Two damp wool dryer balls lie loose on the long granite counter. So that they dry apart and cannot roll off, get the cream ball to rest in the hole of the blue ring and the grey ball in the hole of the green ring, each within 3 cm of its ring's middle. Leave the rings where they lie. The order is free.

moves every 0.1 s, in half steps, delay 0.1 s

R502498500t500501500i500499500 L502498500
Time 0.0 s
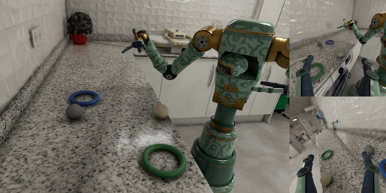C525 R493544463481517403407529523083t500451596i500549597e544582514 L582541375427518566568507573083t500550596i500451597e650570384

R507506497504496501500t500505500i500495500
R514516493511492504500
R521526486521488506500t500505500i500496500 L504500503
R528536481527484508500t500504501i500493501
R534542476529482508500t500521502i500469500
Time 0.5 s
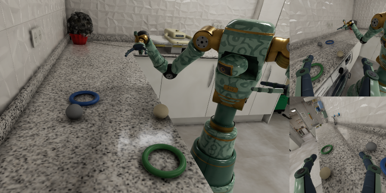C525 R496549461487528405405524520077t500456597i500544597e544582515 L582541375427518566568507573083t500550596i500451597e650570384

R536542473531482510500t500507502i500487502
R539540471531482510500t500523498i500466494
R541538470529482508500t500489498i500517498
R543534468529482508500
R545530469531480508500t500483498i500525499
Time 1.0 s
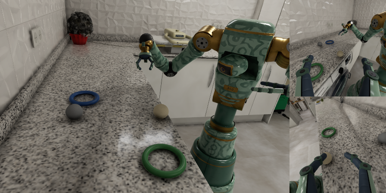C525 R506561453500553415401511507043t500469598i500523599e544579519 L582541375427518566568507573083t500550596i500451597e650570384

R546526467531480508500
R549522463529482508500
R549516463529482508500
R546508465527482508500
R539502471523486507500
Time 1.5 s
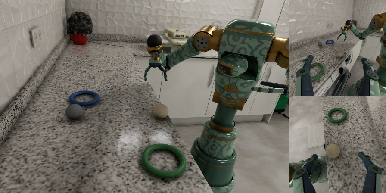C525 R519568443508576435400503491074t500457596i500542597e535572520 L582541375427518566568507573083t500550596i500451597e650570384

R531498478517490506500
R521496486511494504500
hold
R504498501
L502498502
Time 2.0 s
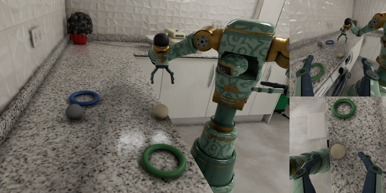C525 R525568439509583445401501485074t500457596i500542597e525564516 L582541375427518566568507573083t500550596i500451597e650570384

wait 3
R504498503
hold
hold
R502498502
R502504502 L502504500
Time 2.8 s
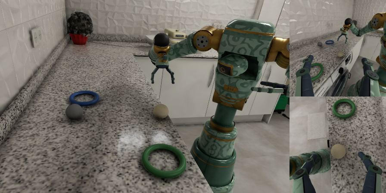C525 R525568439509583445401501485074t500457596i500542597e525564517 L582541375427518566568507573083t500550596i500451597e650570384

R502518502e498512502 L502518500e500518498
R502534502e493524505 L502536502e501536496
R502544500e495534505 L502546500e503546496
R502550500e499540504 L502550500e502546500
R502546502e502540502 L504546503e500544500
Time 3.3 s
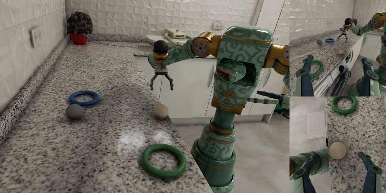C525 R525577439509583445401501485074t500457596i500542597e525570518 L582550375427518566568507573083t500550596i500451597e650576384

R504540503e498536500 L504538503e500540498
R504532503e494532499 L502530502e499536494
R502518502e491524496 L502518502e496528491
hold
hold
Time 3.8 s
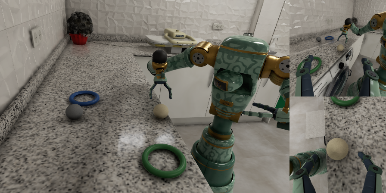C525 R525586439509583445401501485074t500457596i500542597e525579518 L582559375427518566568507573083t500550596i500451597e651587383

R502498502 L504498501
hold
hold
R504520491508494502500
R506542481516488503500
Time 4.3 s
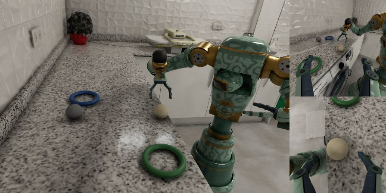C525 R525586438509583446401501484074t500457596i500542597e525580518 L582559375427518566568507573083t500550596i500451597e651587383

R506548479522486504500
R508546481525484507500 L502498502
R507536487521486506500
R504524493515490505500
R502512498
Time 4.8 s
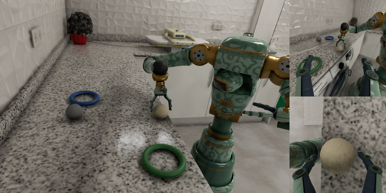C525 R526597434511592463404500473074t500457596i500542597e516572511 L582559375427518566568507573083t500550596i500451597e651587383

R504502501502498500500
R504500503
hold
Rt500506500i500494500
Rt500513500i500488500
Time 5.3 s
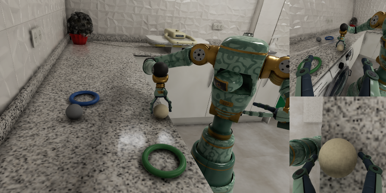C525 R526599433511594467405500470074t500457596i500542597e516573509 L582559375427518566568507573083t500550596i500451597e651587383

Ri500488500
Rt500508500i500495500
Rt500497500i500496500
Rt500498501i500492501
R500496502500502500500t500499500i500490500
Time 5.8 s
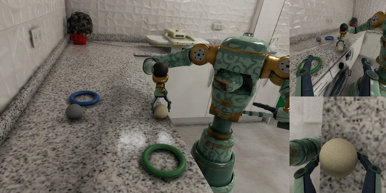C525 R526599433511594467405500470059t500465596i500534597e516573509 L582559375427518566568507573083t500550596i500451597e651587383

R493480505500510500500t500505500i500492500
R480464508500520502500t500507500
R458456516498528502500i500494500
R434458525498534500500t500507500
R418464530498536500500t500506500
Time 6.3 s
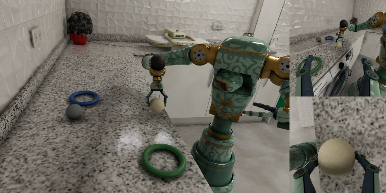C525 R519592435504593465401500487056t500465596i500531597e515568511 L582559375427518566568507573083t500550596i500451597e651587383

R410472530500536502500e507500514
R408478532500536502500e507508508
R408482532498538502500
R405486533498538502500
R405490533498536502500
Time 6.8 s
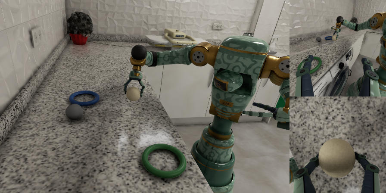C525 R493585444491593464403500523055t500466596i500531597e516566515 L582559375427518566568507573083t500550596i500451597e651587383

R406492531500536502500
R406494531500536502500
R408496530498536502500
R408500530498536502500e483460484
R405502533500538502500e483482472
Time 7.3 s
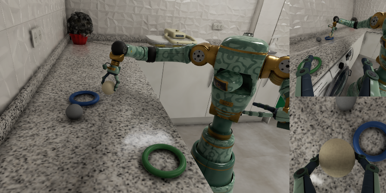C525 R468584451480592467414500552054t500466596i500531597e514560514 L582559375427518566568507573083t500550596i500451597e651587383

R407506536500538502500
R417512528498534502500
R430516522498532502500
R450520516500526502500
R469522510500518502500
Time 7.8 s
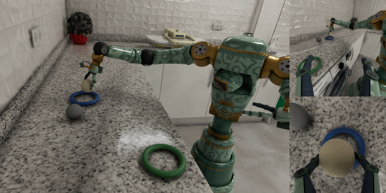C525 R442588460469592475438500579054t500466596i500531597e509561503 L582559375427518566568507573083t500550596i500451597e651587383

R487512505500510502500
R499502504
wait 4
R504496501
hold
hold
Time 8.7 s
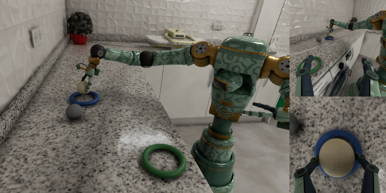C525 R438591461466591477444500583053t500466596i500530597e509562499 L582559375427518566568507573083t500550596i500451597e651587383

hold
R506518501
R506538499
R506536499
R506524501
R504510501
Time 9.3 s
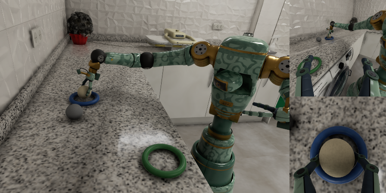C525 R439597461466591477444500583053t500466596i500530597e509565499 L582559375427518566568507573083t500550596i500451597e651587383

hold
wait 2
Rt500502500i500497500
Rt500499500i500500501
Rt500498500i500502500
Rt500496500i500504500
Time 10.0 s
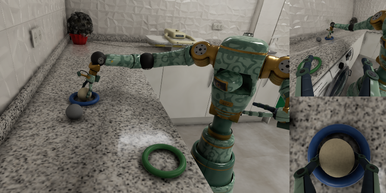C525 R439599461466591477444500583054t500466596i500531597e510565499 L582559375427518566568507573083t500550596i500451597e651587383

Rt500491500i500511499
hold
Rt500495500
Rt500499500
hold
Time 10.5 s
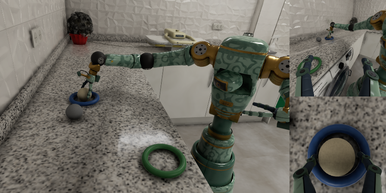C525 R439598461466591477444500583073t500457596i500541597e509565499 L582559375427518566568507573083t500550596i500451597e651587383

hold
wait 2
R507486504
R513466507
R519446498
R523430480498498502500
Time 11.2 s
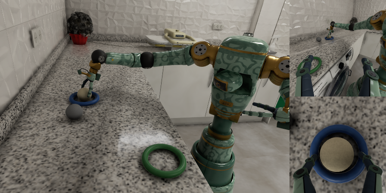C525 R440595461466591477443500582074t500457597i500542597e510564501 L582559375427518566568507573083t500550596i500451597e651587383

R523432456497494504500
R521446431497494504500
R518464414497494504500
R516480405497492505500
R513498409495492505500
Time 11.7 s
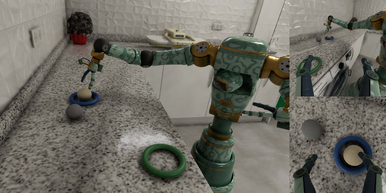C525 R444581446465590474440500580074t500457597i500542597e507562494 L582559375427518566568507573083t500550596i500451597e651587383

R511510417495494505500
R508522434497496504500
R501530455497496504500
R501524476
R502512492
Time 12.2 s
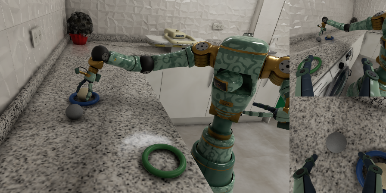C525 R446584426463588469436500576074t500457597i500542597e507564480 L582559375427518566568507573083t500550596i500451597e651587383

hold
R504498503
hold
hold
R493518494
R484540489
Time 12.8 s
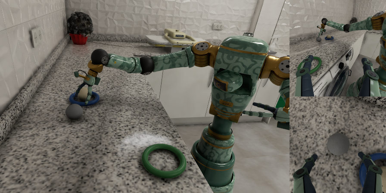C525 R446586425463588469435500576074t500457597i500542597e508565479 L582559375427518566568507573083t500550596i500451597e651587383

R481546484500498500500
R483542484
R488532489
R495520495500500502500
R500508498
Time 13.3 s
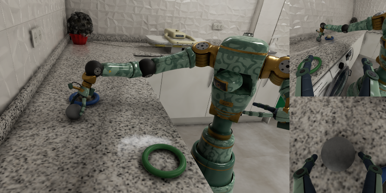C525 R440598421464588468435500576074t500457597i500542597e509565470 L582559375427518566568507573083t500550596i500451597e651587383

hold
hold
Rt500506500i500494500
Rt500512500i500488500
Ri500488500
Rt500508500i500495500
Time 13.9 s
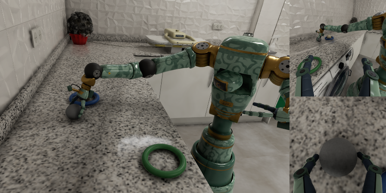C525 R440599420463587468435500576064t500462597i500537597e509565469 L582559375427518566568507573083t500550596i500451597e651587383

Rt500500501i500498500
Rt500498500i500492500
R504494501t500497500
R513478497502494500500t500502500i500491500
R527462489502488498500t500506500i500493500
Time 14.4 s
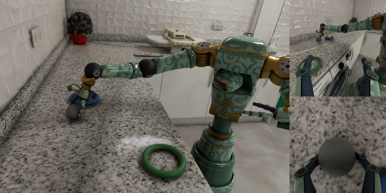C525 R440599420463587468435500576056t500464597i500531597e509565469 L582559375427518566568507573083t500550596i500451597e651587383

R548456475502484498500t500508500i500493500e501508504
R569456461502482498500
R584464452502480498500t500506500
R591472447502480498500t500505500
R595478444502480498500
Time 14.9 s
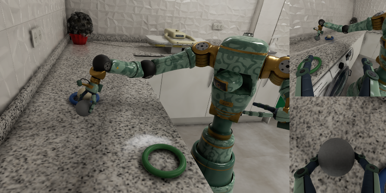C525 R454588411469589465424499565053t500466597i500530597e509567471 L582559375427518566568507573083t500550596i500451597e651587383

R595482444502478498500
R595486446502478498500e513514468
R595490444502480498500e516514461
R595492444502480498500e517510457
R595494444503480496500e518508453
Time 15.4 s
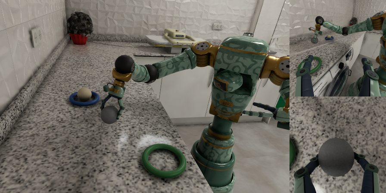C525 R478585397477590462413499550053t500466597i500529597e512571466 L582559375427518566568507573083t500550596i500451597e651587383

R595498444503478496500e523508450
R593500444502478498500
R593502446502480498500
R593508448502480498500
R584512450502480498500
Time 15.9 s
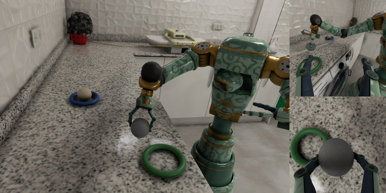C525 R506585379487591462405499530052t500466597i500529597e518573453 L582559375427518566568507573083t500550596i500451597e651587383

R573516456502482498500
R553522470502486498500t500506500i500493499
R536522483500490500500
R518514493500494500500
R506504499
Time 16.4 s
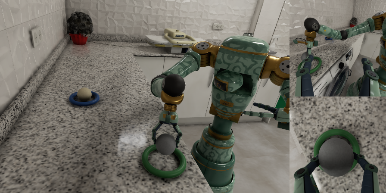C525 R524590368494592462401500515051t500467596i500528597e525574444 L582559375427518566568507573083t500550596i500451597e651587383

Re508504493
hold
hold
hold
hold
R497498504
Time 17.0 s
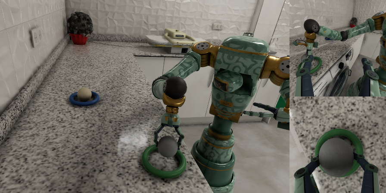C525 R525591368495592462401500514050t500467596i500528597e526575443 L582559375427518566568507573083t500550596i500451597e651587383

R495498505
hold
hold
hold
R502520502
R504540503
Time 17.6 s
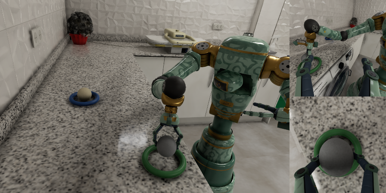C525 R524591368494592462401500514050t500467597i500528597e525575443 L582559375427518566568507573083t500550596i500451597e651587383

R502536502
R502524502
R502512502
hold
hold
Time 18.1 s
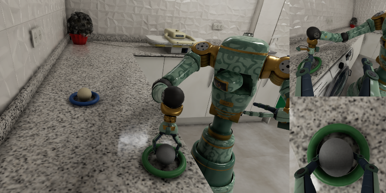C525 R524599368494592462401500514050t500467596i500528597e526578445 L582559375427518566568507573083t500550596i500451597e651587383

hold
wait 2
R502500502
hold
hold
Rt500503500i500495500
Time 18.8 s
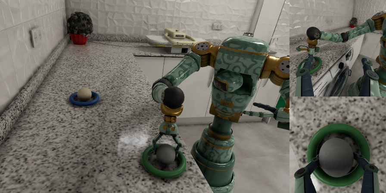C525 R524599368494592462401500514050t500467596i500528597e526578445 L582559375427518566568507573083t500550596i500451597e651587383

Rt500501500i500498500
Rt500499500i500501500
Rt500497500i500503500
Rt500495500i500505500
Rt500488500i500514500
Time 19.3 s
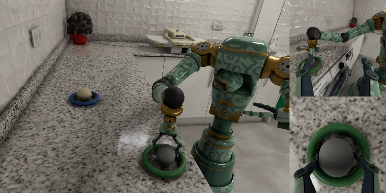C525 R524599368494592462401500514054t500465596i500530597e526578445 L582559375427518566568507573083t500550596i500451597e651587383

Rt500492500
Rt500496500i500509500
hold
hold
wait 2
R501494504
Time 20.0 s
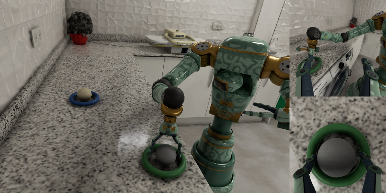C525 R524599368494592462401500514075t500457597i500543597e526578445 L582559375427518566568507573083t500550596i500451597e651587383

R502480509
R503460515
R504438521
R502424521
R503422517
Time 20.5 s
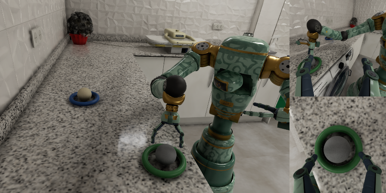C525 R525589371494592462401500514075t500457597i500543597e524576445 L582559375427518566568507573083t500550596i500451597e651587383

R503426513
R502438511e488458491
R501452506e489462496
R499472504e495476495
hold
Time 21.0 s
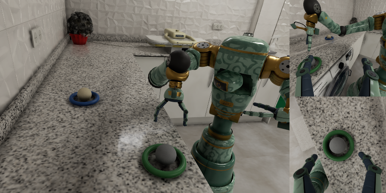C525 R525572373494592462401500514075t500457597i500543597e521565444 L582559375427518566568507573083t500550596i500451597e651587383

hold
hold
hold
hold
hold
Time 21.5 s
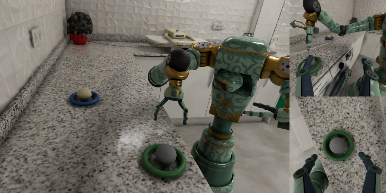C525 R525572373494592462401500514075t500457597i500543597e520564444 L582559375427518566568507573083t500550596i500451597e651587383

hold
hold
hold
hold
hold
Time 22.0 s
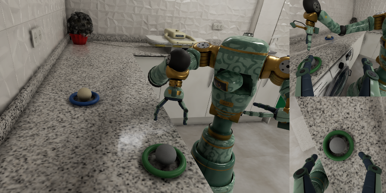C525 R525572373494592462401500514075t500457597i500543597e520564444 L582559375427518566568507573083t500550596i500451597e651587383

done
